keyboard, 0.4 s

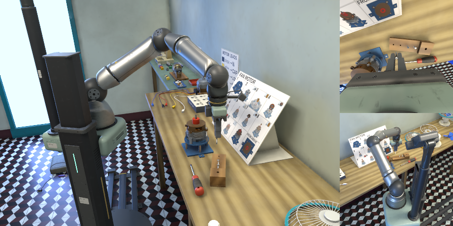R 150 478 940, 0 100 0, 0 0 -100, 7. Base. Camera 610, -2 38 93, 100 7 0

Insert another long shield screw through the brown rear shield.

> a11 r52 w41 q14 x7
